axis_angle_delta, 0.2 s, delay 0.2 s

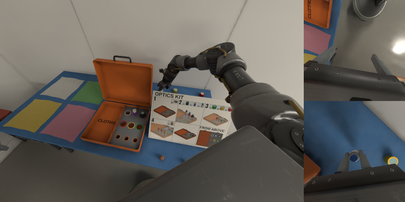R 679 -385 68, 33 10 -94, 30 -95 0, 29. L 361 340 345, 0 0 -100, -87 50 0, 110. Base. Head -26 49. Camera 121 -34 681, 59 -29 -75, -43 -90 0

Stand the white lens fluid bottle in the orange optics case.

right position: -3.0 -1.5 7.9; rotation: 0.20 -0.47 -0.86 3.3; gripper: 2.6
left position: -0.1 0.0 0.0
base: 0.0 0.0 0.0
